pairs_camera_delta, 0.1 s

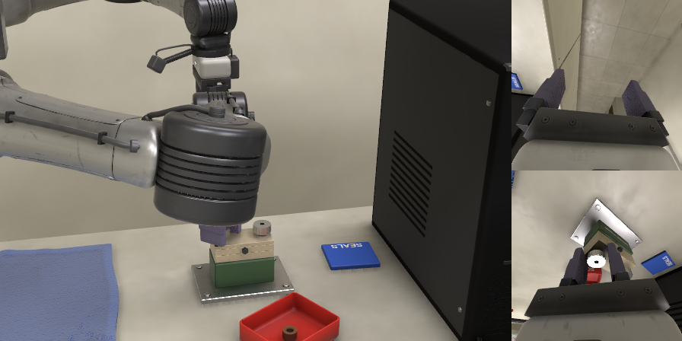R -51 86 1152, -1 91 41, 48 -36 80, 34. L -79 -112 1423, -1 91 41, -23 -41 89, 94. Camera 650, 1 -91 -42

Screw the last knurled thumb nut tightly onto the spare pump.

R: position x=+0 y=+0 z=+0 rotation rx=+0.3 ry=-25.4 rz=-11.6 | L: position x=+0 y=+0 z=+0
